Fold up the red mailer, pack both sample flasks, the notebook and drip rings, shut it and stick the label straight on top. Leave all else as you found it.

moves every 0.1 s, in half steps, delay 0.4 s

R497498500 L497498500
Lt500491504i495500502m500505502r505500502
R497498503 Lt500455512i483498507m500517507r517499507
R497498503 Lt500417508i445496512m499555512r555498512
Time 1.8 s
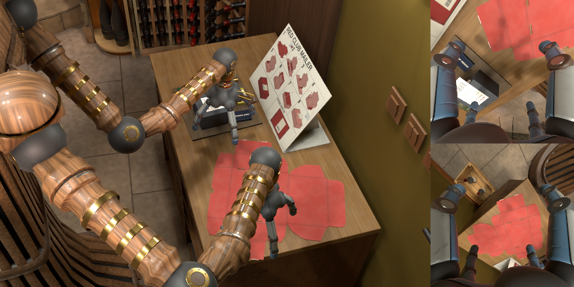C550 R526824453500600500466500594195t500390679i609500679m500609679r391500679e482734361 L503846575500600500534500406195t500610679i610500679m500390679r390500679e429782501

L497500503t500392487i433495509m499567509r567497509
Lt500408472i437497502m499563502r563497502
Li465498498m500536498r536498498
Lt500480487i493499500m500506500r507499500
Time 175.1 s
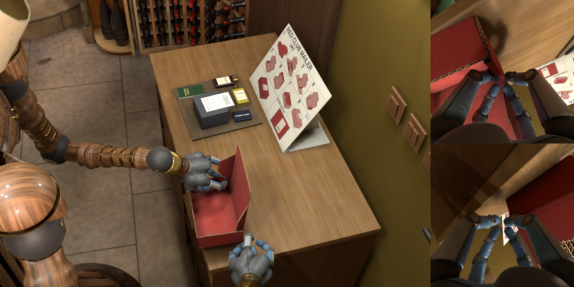C550 R523864458509546589482413547022t500479678i516502676m500520679r479500679e434821333 L498863520565571525449518584022t500521679i519501678m500479679r480496679e358841536

R484482526481514485500 Li494507496r511501495
R483488529478516482500i510503505 Lr511502495
R483496532475514482500i511504505m502505502 Lt500495497i495505497
R486500529474514481500i512505506m504508504 Li496504498r512501495
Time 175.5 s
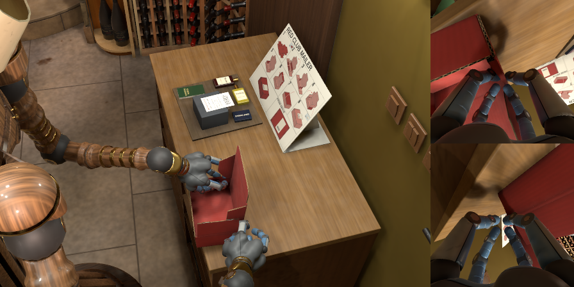C550 R520860465516552584481418554021t500479678i516497677m500520678r479500679e436820333 L498863520565571525449517584023t500521679i518502678m500479679r480496679e358841536

R486504529474514481500i513506506m505510505 Lt500492496i497503499
R486504529472514482500i514506506m506513506 Lt500491496i498502499r512500495
R489506527481510488500i514505506m507516507 Lt500489495i500501500
Ri514504506m508518507 Lt500487494r512498494
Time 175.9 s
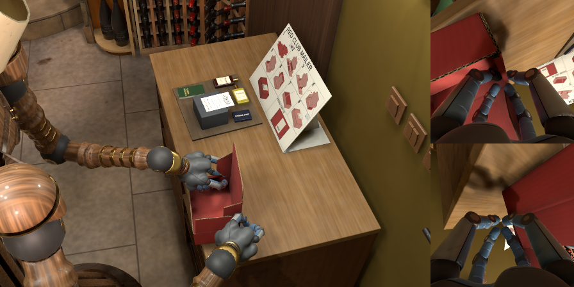C550 R519857467531562572478431569014t500479678i516497677m496513675r479500679e434822335 L498863521565571526448516584026t500525680i517505677m500479679r479500679e358841536

Rm509520507 Lt500486494i502500501
Ri515503506m510521507 Lt500485493i503499501r512497494
R489510524m510522507 Lt500484493i503498502
R494506517i516501506m511522507 Lt500483492i503495502
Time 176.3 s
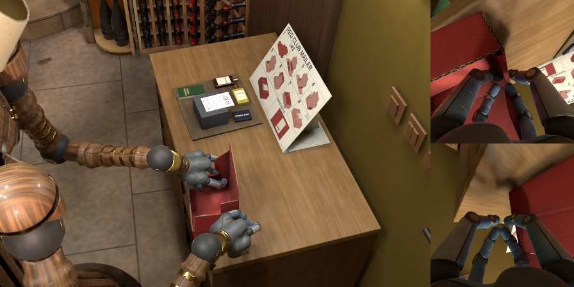C550 R519857468542566562477441578013t500479678i518501678m494512676r479500679e431827341 L498863522565571527448516584028t500527681i516506676m500479679r479502679e358841536

R497504508m512523506 Lt500482492i502495501r513496494
R500502500i516499505m513522505
R502498493i513499504e501502504 Lt500482491
R508494482i507499502m510514503e500498497 Lt500482491
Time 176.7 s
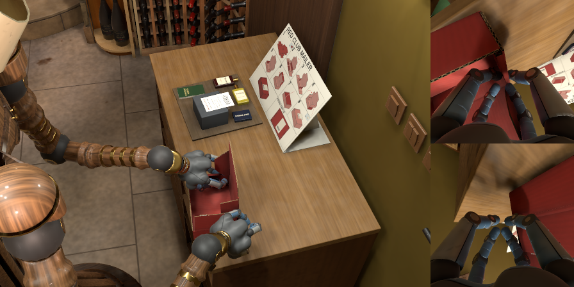C550 R519857468542566562477441578017t500479678i518503678m495516677r479500679e431827341 L498863522564572527448515584027t500526681i519505678m500479679r479501679e358841536

R512492472i501499500m506509502 Lt500482491
R515492467i498500499m504504501 L501516483496502504500r512501495
R518490464i495501498m500499500 Lt500486492
R511492476i493501498m498495500 Lr512504496
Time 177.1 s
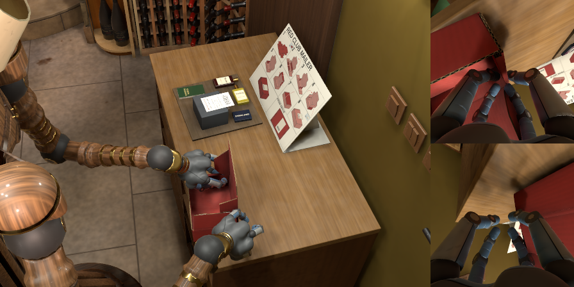C550 R521856465542567561477442579031t500479678i532501683m505530681r479500679e431826339 L498863522565571527448516584024t500523680i520501678m500479679r479498678e358841537

Ri492500498m493489498 Lt500490493
Ri493500498m492488497 Lt500490494i500503500r512505496
R500500500i495500498 Lt500491494r511506496
Rm497495498 Lt500492495i500504500r511507496
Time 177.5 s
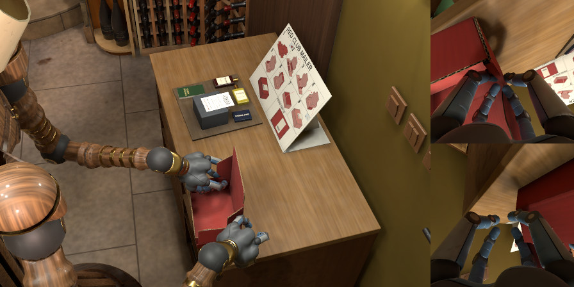C550 R525855458543567560477444579036t500479679i530500682m509534682r479500679e432823334 L498863520565571525449517584018t500517678i521498679m500479679r480494678e358841536

Lt500493496
L500516497t500493496i500505501r511508497
R492498488500508503500 Lt500494496r511509496
R480496467502520511500e475496482 Lt500494496r510510496
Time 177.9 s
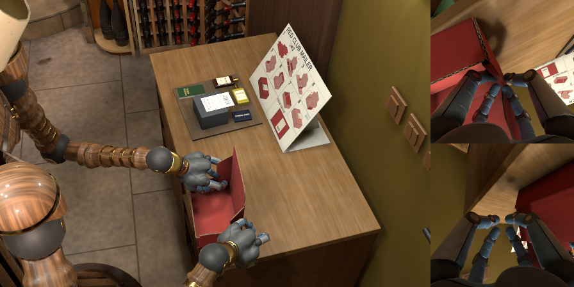C550 R525855457543568560477444580024t500479679i522500679m501522680r479500679e432822333 L498863520565571525449517584018t500517677i521498679m500479679r480494678e358841537

R472496452505528517500e482478460 Lt500494497r510511496
R468498448505530520500e489466450 Lt500494497i500504499r510511496
R458500455505528523500e492464450 Lt500494497r510512496
R440504465503526524500e492462453 Li500503499r510513496
